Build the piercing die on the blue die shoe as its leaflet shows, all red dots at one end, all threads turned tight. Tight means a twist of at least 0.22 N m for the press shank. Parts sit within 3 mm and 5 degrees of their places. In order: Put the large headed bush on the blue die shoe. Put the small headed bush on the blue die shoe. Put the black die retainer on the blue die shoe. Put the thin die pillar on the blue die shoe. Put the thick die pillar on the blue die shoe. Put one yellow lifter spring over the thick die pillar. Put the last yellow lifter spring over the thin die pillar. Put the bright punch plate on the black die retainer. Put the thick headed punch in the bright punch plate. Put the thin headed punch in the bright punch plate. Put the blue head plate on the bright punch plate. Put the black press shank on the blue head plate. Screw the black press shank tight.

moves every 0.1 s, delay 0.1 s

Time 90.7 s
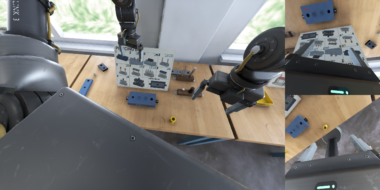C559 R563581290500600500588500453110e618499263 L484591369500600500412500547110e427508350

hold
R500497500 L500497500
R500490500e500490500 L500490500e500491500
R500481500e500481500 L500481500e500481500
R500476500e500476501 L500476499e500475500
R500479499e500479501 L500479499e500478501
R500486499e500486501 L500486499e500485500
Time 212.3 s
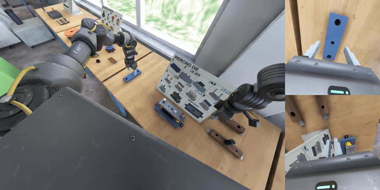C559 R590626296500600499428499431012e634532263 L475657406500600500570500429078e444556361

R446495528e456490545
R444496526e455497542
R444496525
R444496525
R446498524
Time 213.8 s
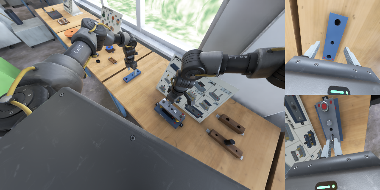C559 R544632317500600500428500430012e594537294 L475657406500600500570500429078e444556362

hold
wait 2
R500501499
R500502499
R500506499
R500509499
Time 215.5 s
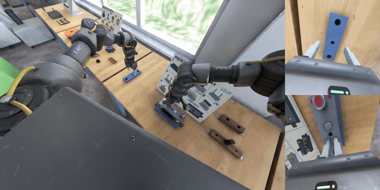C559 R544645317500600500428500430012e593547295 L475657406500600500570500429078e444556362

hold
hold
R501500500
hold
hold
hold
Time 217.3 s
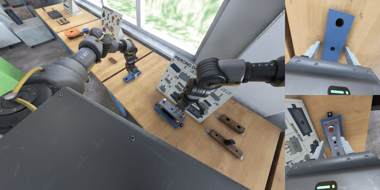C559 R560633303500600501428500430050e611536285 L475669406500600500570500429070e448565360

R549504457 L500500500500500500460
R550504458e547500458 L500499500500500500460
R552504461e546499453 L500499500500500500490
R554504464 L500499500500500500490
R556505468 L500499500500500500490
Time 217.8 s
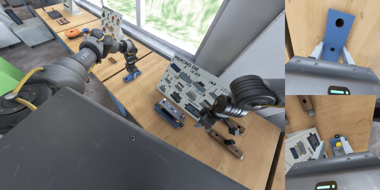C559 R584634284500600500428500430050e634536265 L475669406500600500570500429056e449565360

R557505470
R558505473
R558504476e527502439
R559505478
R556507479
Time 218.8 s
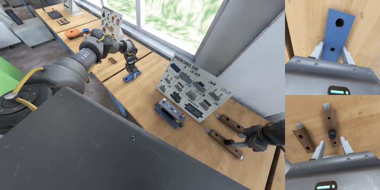C559 R629643265500600500428500430050e654544219 L475669406500600500570500429056e448566360

hold
R499500500
hold
hold
R500500500
L500498500
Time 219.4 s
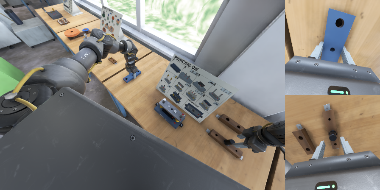C559 R629644265500600500428500430050e654544219 L475669406500600500570500429056e449566360

L500492499500499500500
L502483497500496500500
L508469490500490500500
L515458481501485500500e483468504
L524453468500482500500
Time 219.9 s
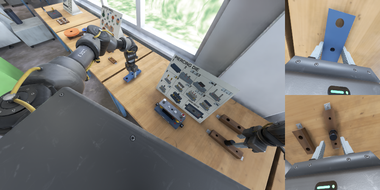C559 R629644265500600500428500430050e655544218 L478662402500600500578500437056e445559360

L529457460500480500500
L535465456500480500500
L536473453500481500500
L537476452500481500500
L537476451499481499500
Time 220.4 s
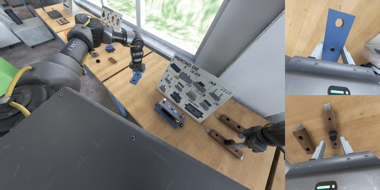C559 R629644265500600500428500430050e655544218 L493647383500600501594500466056e443552361

L537476451499482499500
L538475450500482500500e527479500
Re499500500 L537476450500481500500e535475498
L537476451500481500500e537471496
L537476451499481500500e538479494
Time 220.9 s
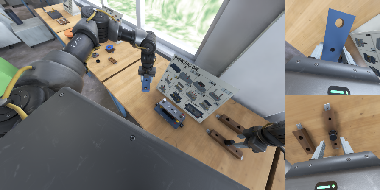C559 R629644265500600500428500430050e654544219 L510638361500600501600500498056e455544361

L537476452499482500500e542478491
L537477450499482500500e543481489
L536476451500482500500e545476485
L537475450500481500500e547477482
L537476451500481500500e546479480
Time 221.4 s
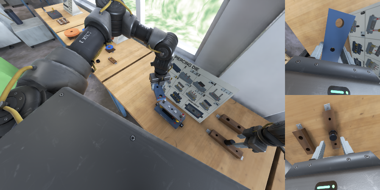C559 R629644265500600500428500430050e654544219 L528629339500600500596500528056e475535356

L536478451500481500500e544485479
L535481453500481500500e543484476
L532487456500480499500e541485474
L529494461500480499500e538492475
L521506470500482500500e530507482
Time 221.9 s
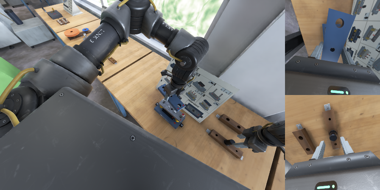C559 R629644265500600500428500430050e654544219 L544624318500600500581500558056e495530345

L514515480500485500500e522516488
L506519490500490500500e513518494
L502515496e506512498
L499508500e502505499
L499503499e501502499
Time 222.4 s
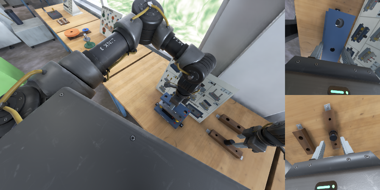C559 R629644265500600500428500430050e654544219 L548632312500600500572500569056e502537342

hold
hold
hold
hold
hold
hold
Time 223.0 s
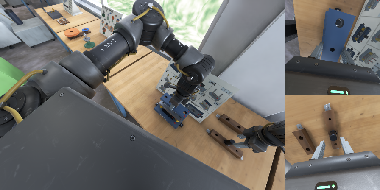C559 R629644265500600500428500430050e654543219 L548633313500600500572500569056e502537342

L499495499
L498495499
hold
hold
hold
L500496499
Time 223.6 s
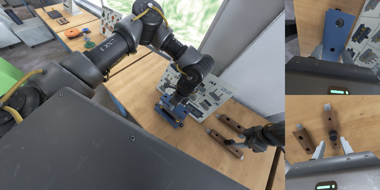C559 R629644265500600500428500430050e654543219 L548633313500600500572500569056e502537342

L500497498
L500500498
L499503498
L499509499
L499514499
L499518499e503511499
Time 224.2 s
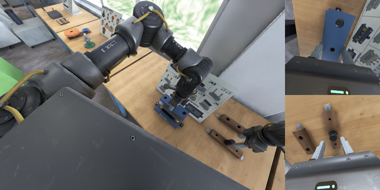C559 R629644265500600500428500430050e654543219 L548636312500600500572500569056e503541342

L500517499500499500500
L499511499
L499504499
L499499500
hold
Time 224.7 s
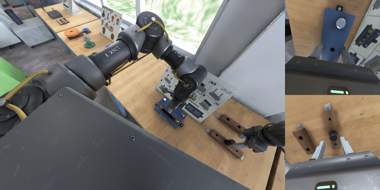C559 R629643265500600500428500430050e654543219 L548644312500600500572500570056e504545341

hold
hold
L500499499500500500513
hold
hold
hold
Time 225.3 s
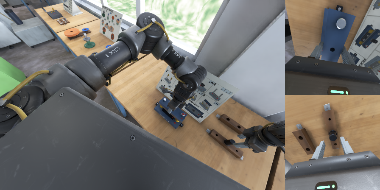C559 R629643265500600500428500430050e655543219 L548644312500600500572500570069e504545342

hold
L499501500
hold
hold
hold
R500504500 L500492500
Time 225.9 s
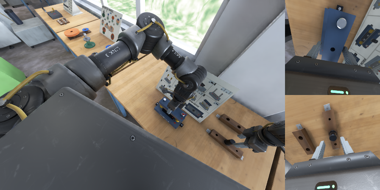C559 R629643265500600500428500430050e654543219 L548644312500600500572500570069e504545342

R500510500 L499484501500500500540
R499518499 L496475508
R499524499 L490472517
R499526500 L483478531
R499524500 L476487542
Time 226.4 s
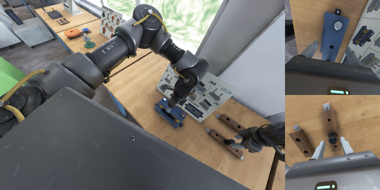C559 R629651265500600500428500430050e654549222 L546635316500600500572500570103e498538346

R499518500 L472495550e461490522
R499511500500500500467 L471498551
R500505501 L472500551
L471501549
L472501549
